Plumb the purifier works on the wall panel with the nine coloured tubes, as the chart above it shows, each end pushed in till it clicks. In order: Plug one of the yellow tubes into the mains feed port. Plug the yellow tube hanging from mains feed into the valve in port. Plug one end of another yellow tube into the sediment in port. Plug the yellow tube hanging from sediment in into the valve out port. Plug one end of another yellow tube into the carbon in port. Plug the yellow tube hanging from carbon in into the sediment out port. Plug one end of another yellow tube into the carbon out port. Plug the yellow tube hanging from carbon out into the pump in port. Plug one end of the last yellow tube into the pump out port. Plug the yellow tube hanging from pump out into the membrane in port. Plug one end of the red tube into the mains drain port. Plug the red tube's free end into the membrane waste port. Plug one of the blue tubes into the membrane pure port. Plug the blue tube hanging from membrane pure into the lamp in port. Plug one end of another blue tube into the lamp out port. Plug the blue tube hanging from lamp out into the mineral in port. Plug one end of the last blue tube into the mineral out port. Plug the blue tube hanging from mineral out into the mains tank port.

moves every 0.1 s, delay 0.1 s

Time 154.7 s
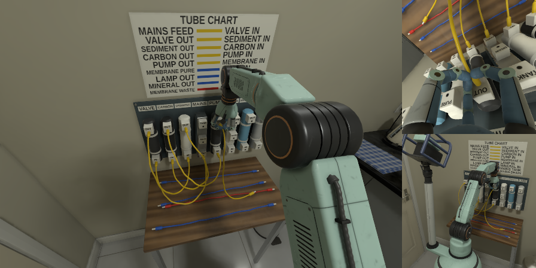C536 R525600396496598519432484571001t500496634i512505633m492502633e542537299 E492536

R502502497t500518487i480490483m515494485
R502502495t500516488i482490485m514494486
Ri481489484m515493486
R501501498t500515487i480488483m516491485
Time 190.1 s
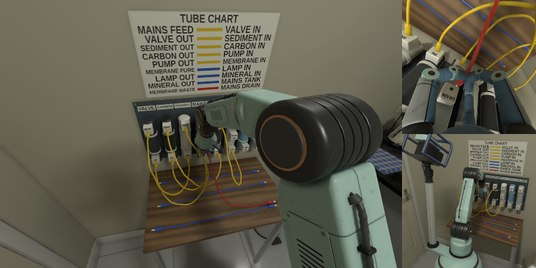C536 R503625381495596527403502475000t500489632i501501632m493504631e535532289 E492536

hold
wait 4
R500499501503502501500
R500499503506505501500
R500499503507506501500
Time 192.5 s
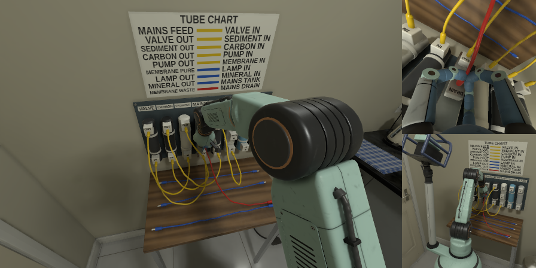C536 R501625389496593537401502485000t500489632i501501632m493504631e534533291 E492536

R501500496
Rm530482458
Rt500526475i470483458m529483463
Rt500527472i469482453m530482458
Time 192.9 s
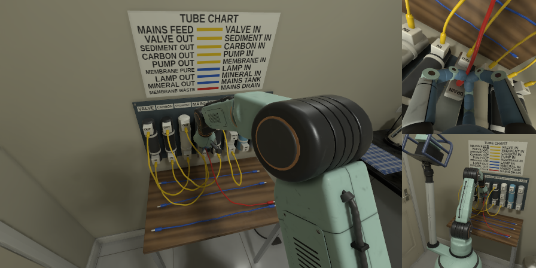C536 R501625388496593537401502484000t500489633i501501632m493504631e534533290 E492536

hold
R500500499500500500500
hold
hold
hold
R500500500
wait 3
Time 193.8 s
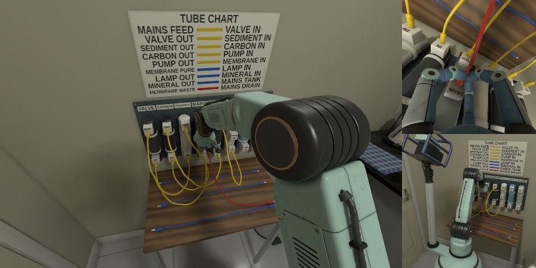C536 R501625388496593537401502484000t500489633i501501632m493504631e534533290 E492536

Rt500528472
R500500499t500525477i472484461m528484465
R500500497t500511490i487493483m514492484
Rt500495498i509505498m496502498
R501499497t500490500i517510501m489506501
Rt500489501i519510502
Rt500491501
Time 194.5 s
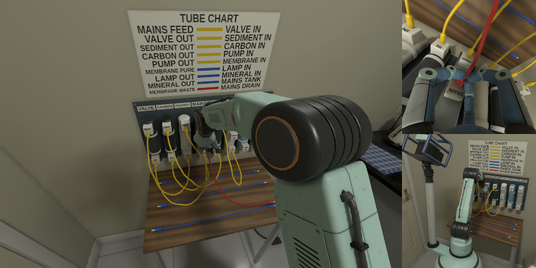C536 R502625388496593537401502484014t500482632i511507631m487507631e534532289 E492536

Rt500497500i505502501
Rt500501500i500500501
Ri499499500
hold
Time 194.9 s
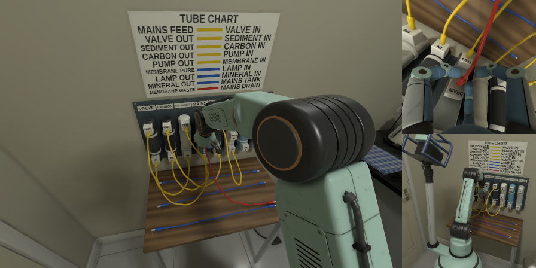C536 R502625388496593537401502484027t500478633i519511633m482510632e534532290 E492536

R500500499
R500499498i499500500
R501496495
R501493491
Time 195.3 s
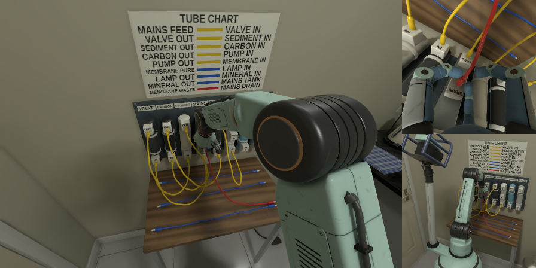C536 R502624387496593537401502484026t500479633i518510633m482510632e534532288 E492536

R502487487
R502480486
R502471488
R502465491
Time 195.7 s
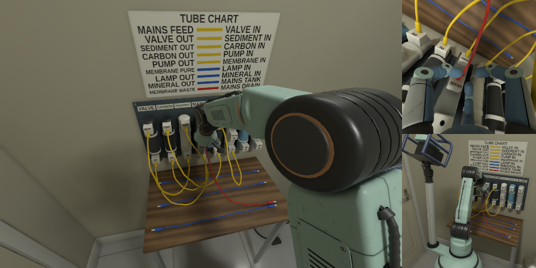C536 R503616381496593538401502484026t500479633i518510633m482510632e537527282 E492536

R501464494
R501467496
R501474498
R500482499
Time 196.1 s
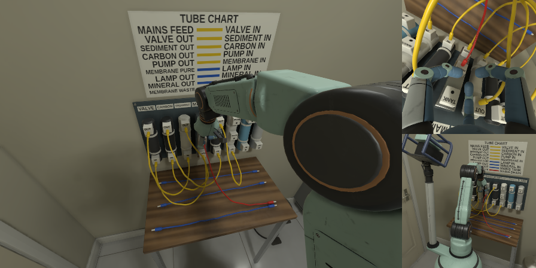C536 R503602379496593537401502484026t500479633i518510633m482510632e538524277 E492536

R500491500
R500497500
hold
hold
R501500499
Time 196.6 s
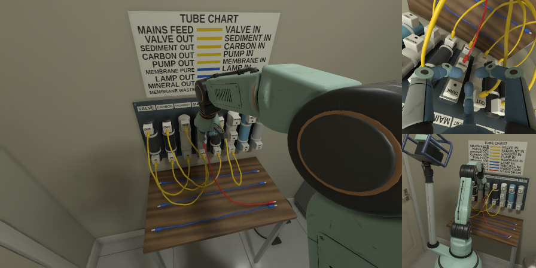C536 R503599379496593537401502484026t500479633i518510633m482510632e539524276 E492536

R503497494
R506492487
R513486478
R521482471499502500500
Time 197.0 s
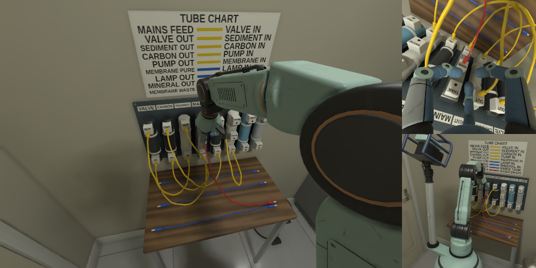C536 R506596374496593538401502484026t500479633i518510633m482510632e541521270 E492536

R533483467498505500500
R542489468496509499500
R549500476495515499500
R553511485493519498500
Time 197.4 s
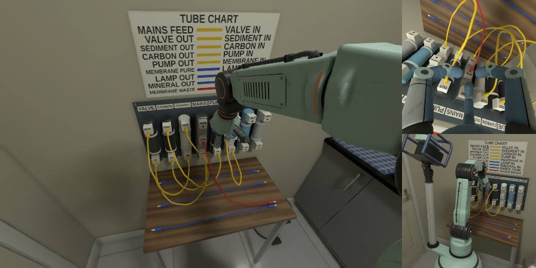C536 R524591361501594534400501498026t500479633i518511633m482510632e547516258 E492536

R553523494492522498500
R552532500492524498500
R549540503492524498500
R546544505492524498500
